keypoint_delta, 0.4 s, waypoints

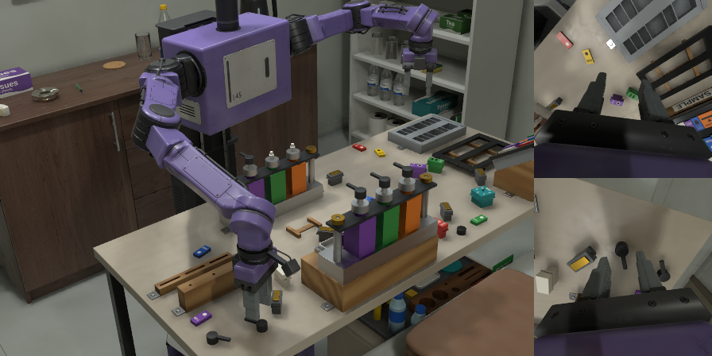R -57 867 1070, 0 100 0, -47 0 -89, 40. L 414 725 1866, 0 100 0, 98 0 -18, 50. Base. Camera 926, -2 47 88, 100 5 0

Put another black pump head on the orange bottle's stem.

R505544499500501499499501500 L500500500501500500501501500 B500500500
